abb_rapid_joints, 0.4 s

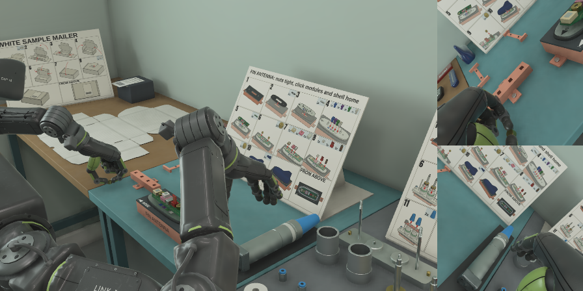R joints 109 72 -72 121 -90 88 -139, 409 -273 153, 1 1 -100, 98 18 1, 96, tips 15 -12 123, 21 106 124, 4 106 125, -13 107 122, -28 104 102. L joints 118 82 -108 140 74 -66 47, 370 253 18, 1 -1 -100, -97 26 -1, 1, tips 18 -34 106, 19 -56 109, 7 -44 65, -10 -41 58, -22 -41 52. Torso joints 229. Base. Camera -93 -928 641, 53 75 -40, 80 -59 -6
T_ROB_R: MoveAbsJ [108.8,71.7,-72.5,121.3,-90.4,88.3,-139.3], vmax, fine, tool0;
T_ROB_R: g_MoveTo 96.0;
T_ROB_R: Set_thumb [15.0,-12.1,123.1];
T_ROB_R: Set_index [21.1,105.7,124.2];
T_ROB_R: Set_middle [3.9,106.3,125.3];
T_ROB_R: Set_ring [-12.5,106.7,121.6];
T_ROB_R: Set_little [-28.2,104.4,102.2];
T_ROB_L: MoveAbsJ [118.2,82.0,-108.1,139.8,73.6,-66.3,47.2], vmax, fine, tool0;
T_ROB_L: g_MoveTo 1.2;
T_ROB_L: Set_thumb [17.7,-34.0,106.3];
T_ROB_L: Set_index [19.2,-56.0,108.5];
T_ROB_L: Set_middle [6.6,-44.4,64.8];
T_ROB_L: Set_ring [-9.7,-41.2,57.5];
T_ROB_L: Set_little [-21.6,-40.7,52.3];
Set_torso [229.2];
Set_base [0.0,0.0,0.0];

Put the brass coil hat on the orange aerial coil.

T_ROB_R: Set_thumb [14.9,-12.0,123.1];
T_ROB_L: MoveAbsJ [121.5,61.7,-106.4,138.7,74.6,-69.2,66.6], vmax, fine, tool0;
T_ROB_L: g_MoveTo 0.0;
T_ROB_L: Set_thumb [17.5,-36.4,104.4];
T_ROB_L: Set_index [19.7,-51.3,106.0];
T_ROB_L: Set_middle [6.6,-44.4,64.7];
T_ROB_L: Set_ring [-10.5,-42.8,57.0];
T_ROB_L: Set_little [-21.3,-40.8,52.2];
Set_base [0.2,0.0,0.0];
